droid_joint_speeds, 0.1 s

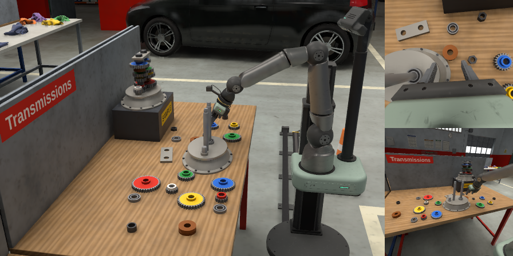R joints 72 2 -9 116 -8 31 15, 102 -502 100, 0 -53 -85, -100 0 0, 61. Torso joints 318. Camera 1920 -252 863, -91 -16 -39, -17 99 -2

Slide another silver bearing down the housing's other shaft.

[0.16, 0.70, 0.01, -0.89, 0.18, 0.52, -0.30, 0.45, 0.000]
